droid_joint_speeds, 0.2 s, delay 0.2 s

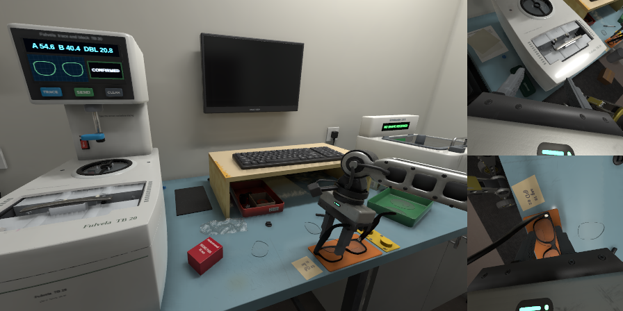R joints 101 79 -98 99 -78 88 -65, 407 -393 38, 2 17 -98, 100 -7 0, 40. L joints 62 64 -9 104 -78 99 -9, 429 314 274, 51 -54 -67, -73 -68 0, 80. Torso joints 364. Base. Head -20 17. Camera 128 -32 383, 90 -33 -29, -34 -94 0

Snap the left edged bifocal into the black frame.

[-0.01, 0.00, 0.00, 0.00, 0.00, -0.01, 0.00, 0.68, 0.00, 0.00, 0.00, 0.00, 0.00, 0.00, 0.00, 0.27, 0.000, 0.000, 0.000, 0.00, 0.00, 0.00]
